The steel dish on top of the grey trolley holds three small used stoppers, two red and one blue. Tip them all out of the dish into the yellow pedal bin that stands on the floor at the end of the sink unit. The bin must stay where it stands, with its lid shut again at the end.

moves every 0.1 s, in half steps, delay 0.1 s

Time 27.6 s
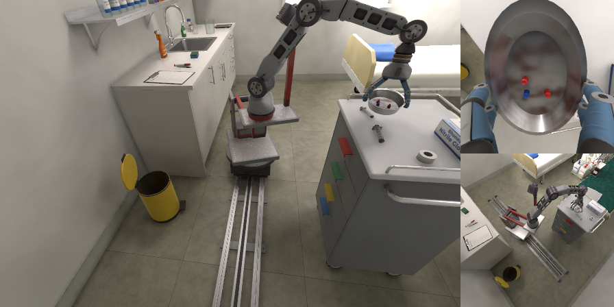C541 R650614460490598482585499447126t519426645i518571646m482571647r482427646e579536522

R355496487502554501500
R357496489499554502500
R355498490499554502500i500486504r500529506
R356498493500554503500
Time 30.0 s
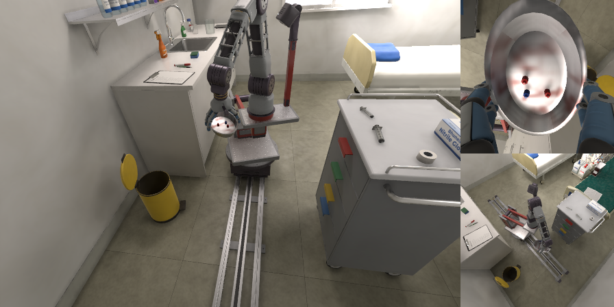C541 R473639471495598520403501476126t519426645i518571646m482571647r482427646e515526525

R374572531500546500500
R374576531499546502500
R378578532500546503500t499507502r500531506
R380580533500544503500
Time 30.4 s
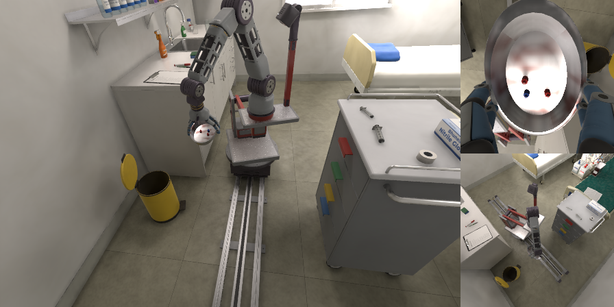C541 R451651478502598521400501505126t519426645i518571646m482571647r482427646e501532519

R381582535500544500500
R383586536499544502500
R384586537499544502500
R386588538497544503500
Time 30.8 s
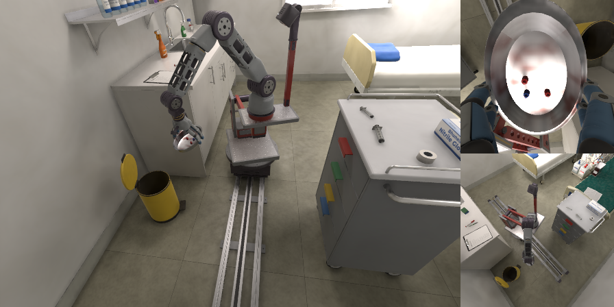C541 R427668485508598519407501537126t518426645i518571646m482571647r482428646e479544515

R389588538495542506500
R392590541494542508500
R393590542491542511500
R393592542490542512500
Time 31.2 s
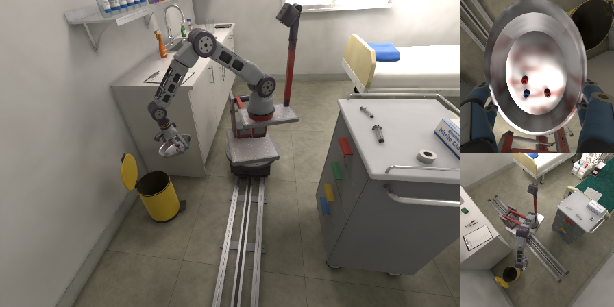C541 R404686493511598513423500563126t518426645i518571646m482571647r482428646e459560516

R395592543489542517500
R396594544488542518500
R398592546489540520500
R398594543489538520500
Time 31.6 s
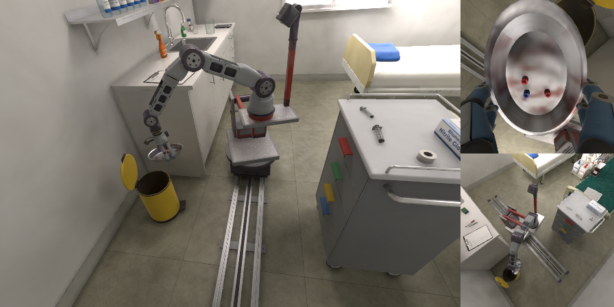C541 R383705502505600503446500584126t518426645i518571646m482571647r482428646e445577523

R400594543492536519500
R407588540493532518500
R416578537496526515500
R431566531497520510500t500506502i500488504r500532506
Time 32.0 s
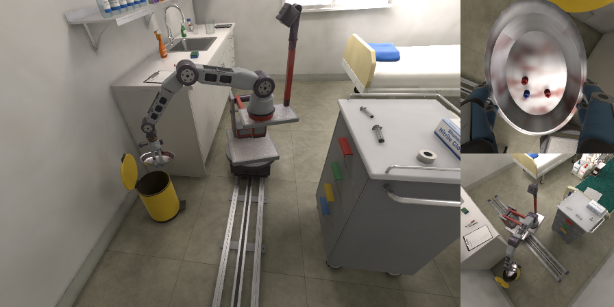C541 R362724512493600498469500595126t518426645i518571646m482571647r482428646e434597530

R444554524498514509500
R459536515499508507500
R475522508499504504500
R489510504
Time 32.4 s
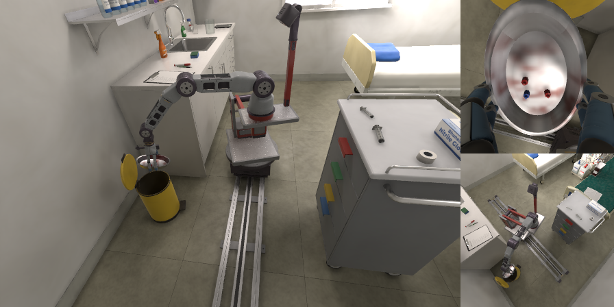C541 R350735517488599497480500598126t518426645i518572646m482571647r482428646e430613533

R496504502
hold
hold
R496502499501500506500
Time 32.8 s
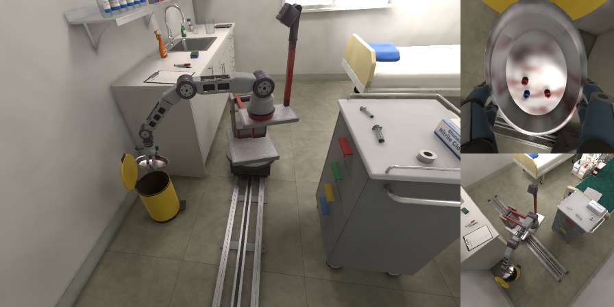C541 R349737518487599497481500598126t518426645i518572646m482571647r482428646e430615534

R488508498498500512500
R480518496495500522500
R471526494493500531500
R468530492492500538500
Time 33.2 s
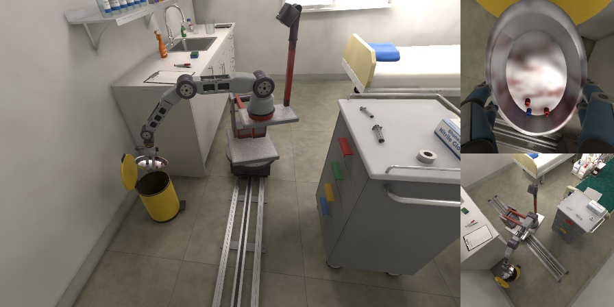C541 R346738518479598496481500598126t518426645i518572646m482571647r482428646e430615534

R468530492492500545500
R471530494491500549500
R474526494491500549500
R478522495491500549500
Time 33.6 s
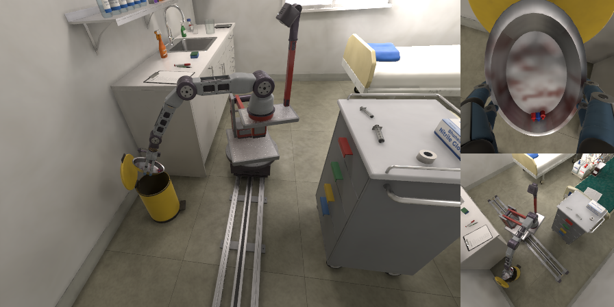C541 R339744516451587491481500598126t518426645i518572646m482571647r482428646e429618534

R481518495491500549500
R484516497491500549500
R487514497489500548500
R491512498489500548500
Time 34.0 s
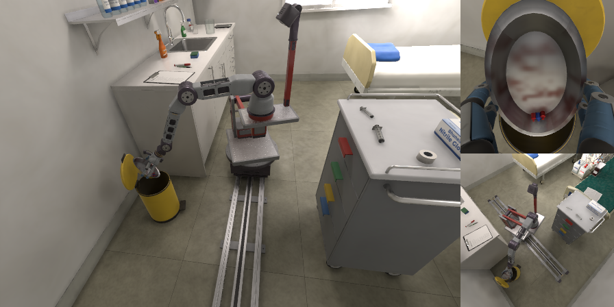C541 R334748515425565486481500598126t518426645i518572646m482571647r482428646e429626534

R496510499491500549500
R502510501492500548500
R507510501492500548500
R512508502490500546500
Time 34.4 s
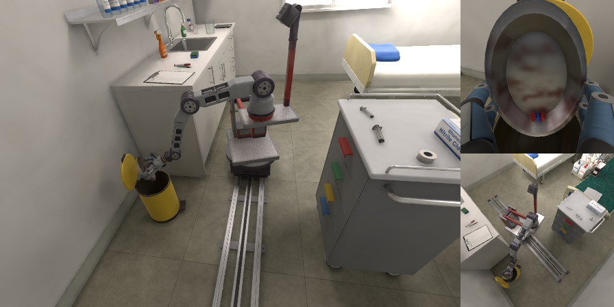C541 R332749515408536483481500598126t518426645i518572646m482571647r482428646e430642534

R516510503492500545500
R520508504491500542500
R525508505492500538500
R525508505493500533500
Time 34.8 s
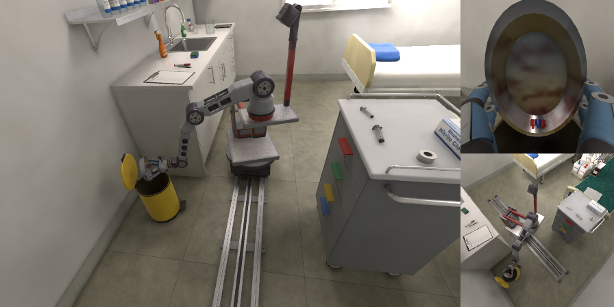C541 R335750515402505481481500598126t518426645i518572646m482571647r482428646e434661535

R520508504496500527500
R516506503496500520500
R509502502497500513500
R504500501
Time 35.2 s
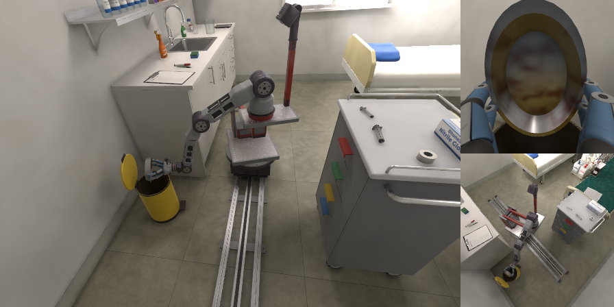C541 R339751516403486482481500598126t518426645i518572646m482571647r482428646e440675536

R502498501500500503500
hold
hold
R505494497502500491500t501506502i499489504
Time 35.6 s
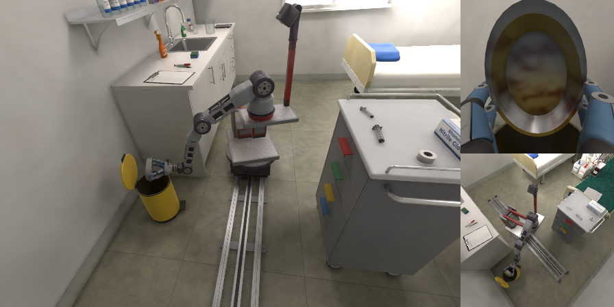C541 R340751516403483482481500598126t518426645i518572646m482571647r482428646e441677536

R514484493506498479500
R526464487510498469500
R540452483512496463500
R557434474517494457500
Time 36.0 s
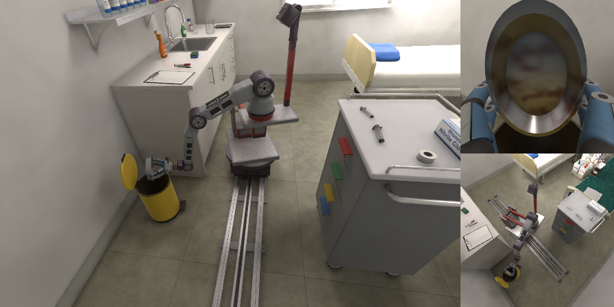C541 R343749515402495480481498598126t519426645i518573646m482571647r482428646e435662534

R571422467524492455500
R582408463530488454500
R589404461532484454500
R594398461534478455500
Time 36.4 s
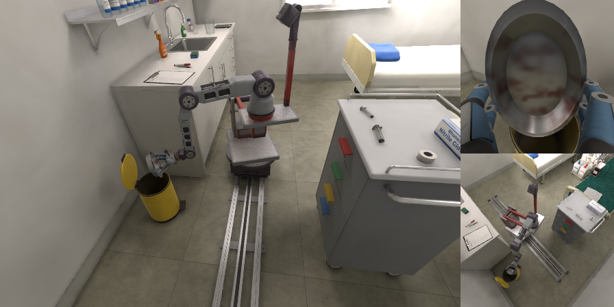C541 R357735509407528477474490596126t519426645i518573646m482571647r482428646e430624528

R597398461534474455500
R599398462533472457500
R600398460532470461500
R600400460532468464500
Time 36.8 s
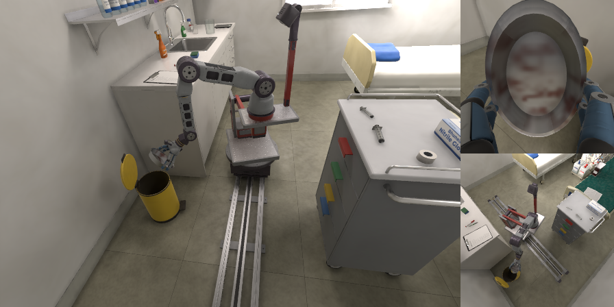C541 R376715501424560473454480586126t519426645i518573646m482571647r482428646e441585524

R601400459531466468500
R603402460530464473500
R604402461529462474500
R604404461528462479500
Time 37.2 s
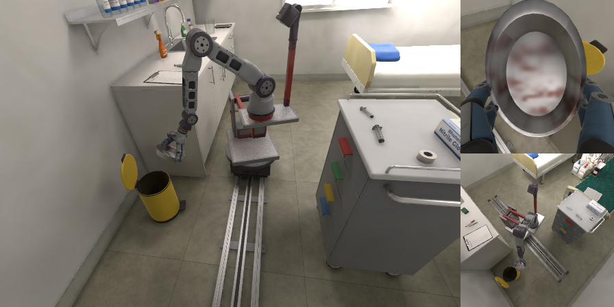C541 R398696493446580473431475568126t519426645i518573646m482571647r482428646e460557522

R604406461528462482500
R607408461528460484500
R609408462527460486500
R613412463529458487500
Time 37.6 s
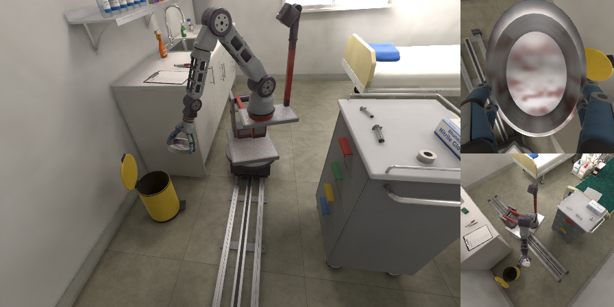C541 R419677485463590478413475542126t519426645i518573646m482571647r482428646e483538524

R614414462529458487500t499505502i500488504m500475506r500532507
R614416462529458487500
R616418463527456489500
R617420464527456489500
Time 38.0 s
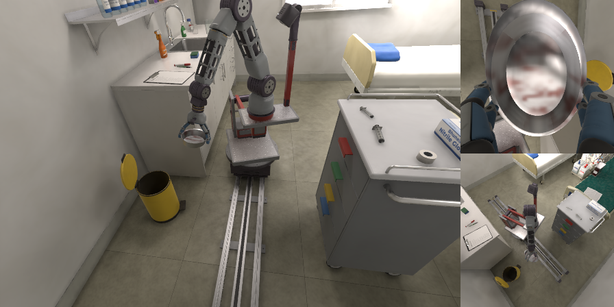C541 R443659478476596488403477510126t519426645i518573646m482572647r482428646e504528528

R619420465527456489500
R620424467527456489500
R623428466526454490500
R626432469525454492500
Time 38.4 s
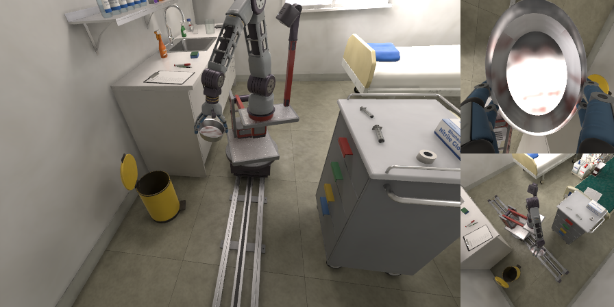C541 R467644472484599500404485476126t519426645i518573646m482572647r482428646e519524533

R628436470524452493500
R631440473521452494500
R634444473517452496500
R637448475511450496500
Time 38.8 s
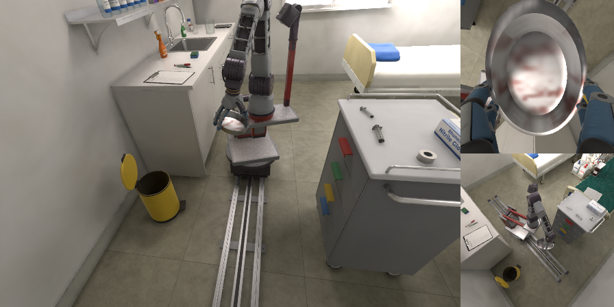C541 R493631466486598511417495445126t519426645i518573646m482572647r482428646e528522537

R638452476507448498500
R639458479504448498500
R641464479503448500500
R643472483501448498500
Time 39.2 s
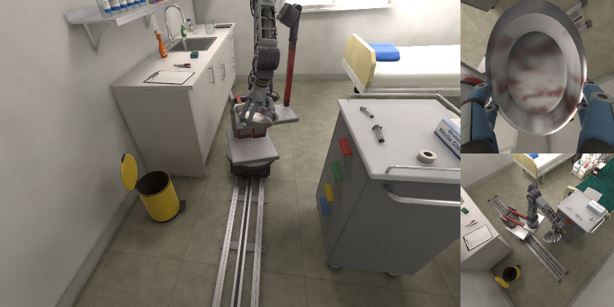C541 R521621461482598512442499419126t519426645i518573646m482572647r482428646e533522540

R646478485501446498500
R647482488501446498500m500474506
R647486488501446498500
R647492491501446498500
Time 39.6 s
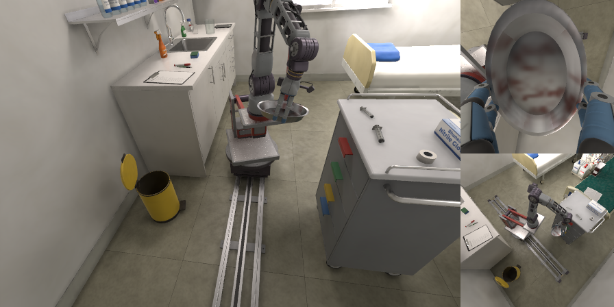C541 R550617458479598505475500403126t519426645i518573646m482572647r482428646e538522540

R647496494501446498500
R647498497500446497500
R649498498500446497500
R649500501501446498500
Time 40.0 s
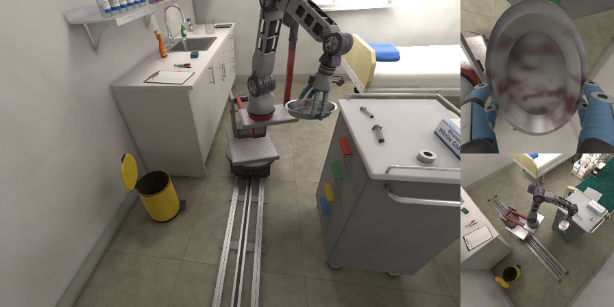C541 R579615457478598497513500401126t519426645i518573646m482572647r482428646e545523534

R649500501501446498500
R648500505501446498500
R649500508500446497500
R647500510500446497500
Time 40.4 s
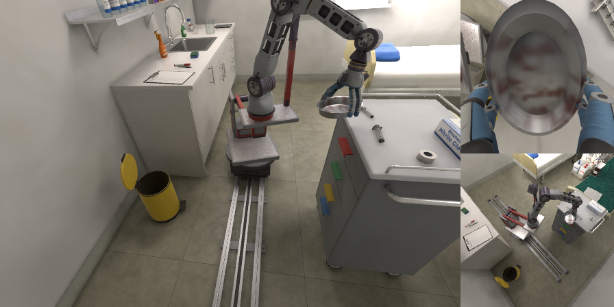C541 R609615457481598490549501413126t519426645i518573646m482572647r482428646e558527528

R646500511501446498500
R648502512501446498500t499504502
R648504515501446498500
R645506518501446498500m500473506
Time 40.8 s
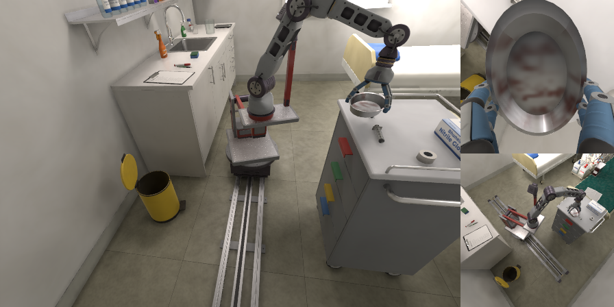C541 R639616459486598484578501437126t518426645i518573646m482572647r482428646e574533523

R644508520500448500500
R638508520498454499500
R633508521500462497500
R614506519500470497500t500505501
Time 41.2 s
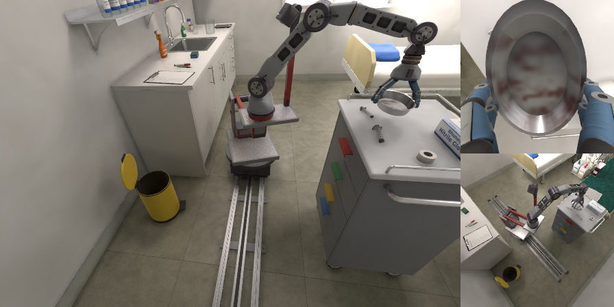C541 R672617463493598480596501472126t518426645i518573646m482572647r482428646e596548520

R593506516500480497500
R564504511498488499500
R541504507
R519502502
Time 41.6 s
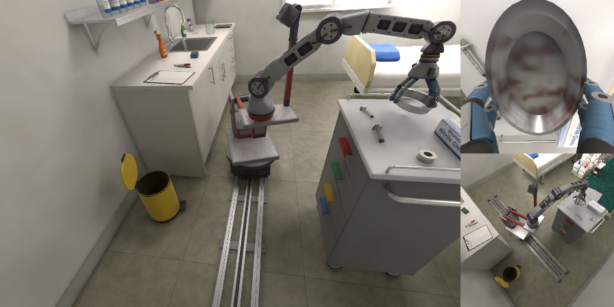C541 R689618466496598479599501484126t518426645i518573646m482572647r482428646e605556519

Rr500532506
R500498500501500498500
R500498500
hold
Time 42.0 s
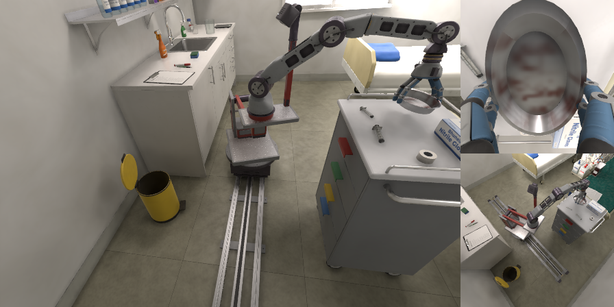C541 R691619466496598479599500485126t518426645i518573646m482572647r482428646e607559519

R500502500
R498508499
R498518499
R498534499
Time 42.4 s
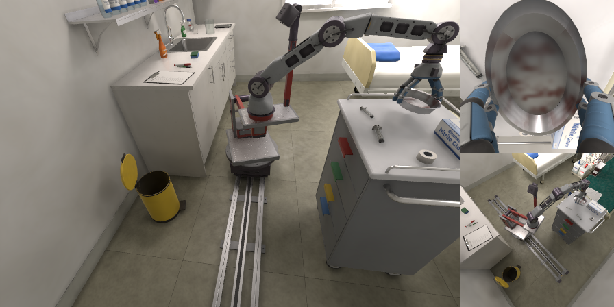C541 R691619466497598480599500485126t518426645i518573646m482572647r482428646e607559518

R499548502
R500554500
R500548500
R500536500
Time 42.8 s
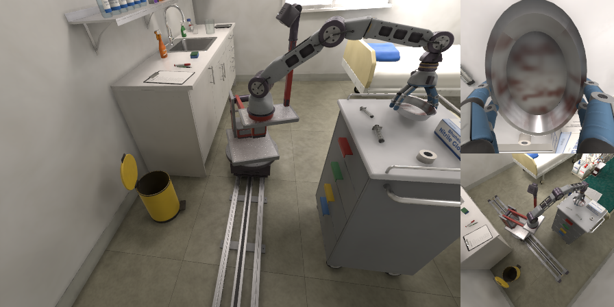C541 R691629466497598480599500485126t518426645i518573646m482572647r482428646e608559518

R500522500
R500512500
hold
R500502500t501504502
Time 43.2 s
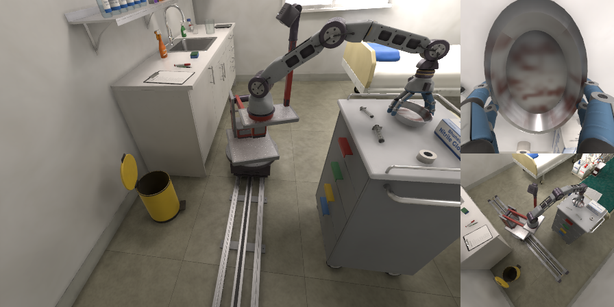C541 R691634466497598480599500485126t518426645i518573646m482572647r482428646e608560518

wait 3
Rt500502501i500494502m500487504r500516505
Rt499500500i500500501m500500501r500500501
Rt500499500i500501500m500501500r500500501
Rr500501500
